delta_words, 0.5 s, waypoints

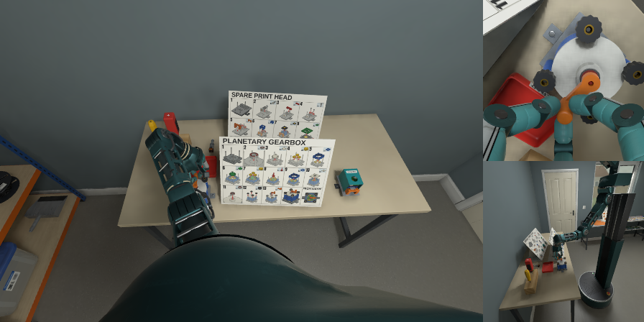R -180 736 438, -1 100 3, -98 0 -21, 11, tips 0 -13 153, 13 8 153, -12 7 153. Base. Camera 861, 0 82 57, 100 0 0

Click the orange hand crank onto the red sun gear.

R near 1 tipaway 0 open 5t500497500i503501500m497501500
